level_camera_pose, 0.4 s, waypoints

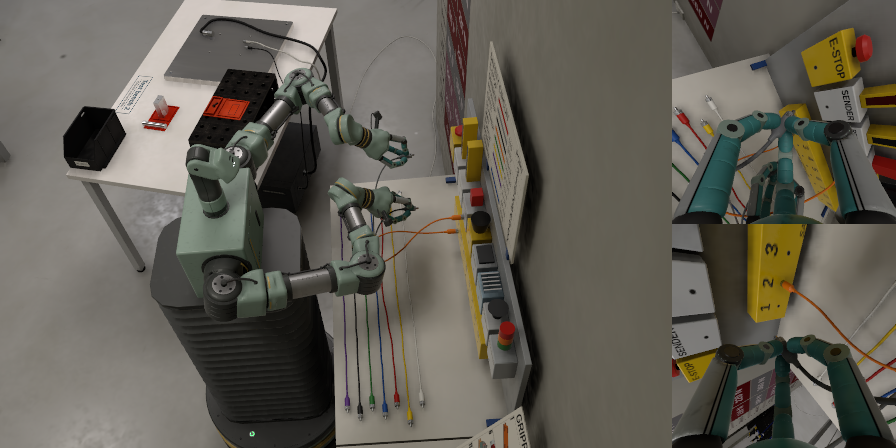R 49 1588 1297, 77 61 20, -64 71 29, 9, tips 0 -10 143, 12 6 144, -13 5 144. L 45 1487 1424, 72 68 16, 66 -73 14, 9, tips 0 10 143, 12 -6 145, -13 -5 145. Base. Camera 2553, -8 78 62, 99 11 0
R512897574577561520436571529009t500500500i500500500m500500500 L511872606572568516566427514009t500500500i500500500m500500500 B500500500

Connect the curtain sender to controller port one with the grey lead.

R532914581578556528438569537000i482496490m516499493 L531874596578563503563422503000t500498499i483504491m517501492
